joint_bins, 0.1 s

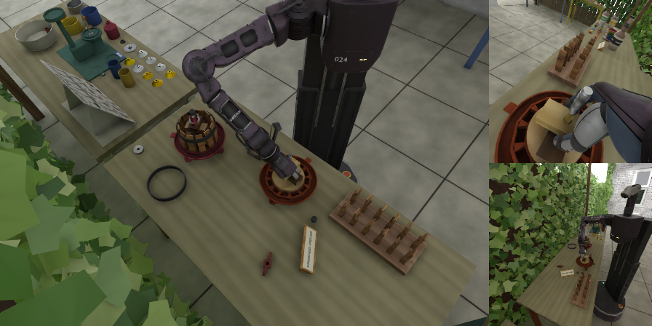R joints 74 65 -121 115 86 -22 -3, 321 -168 137, -34 11 -93, 63 77 -14, 41, tips 12 11 105, 19 65 105, 5 64 105, -9 36 47, -18 35 43. Torso joints 807. Base. Camera 916 -205 1082, -54 -10 -83, -9 99 -7

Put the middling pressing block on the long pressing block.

133 133 130 133 131 121 128 144 128 129 128 128 128 128 128 128 128 128 128 129 128 128 129 128 128 128 128
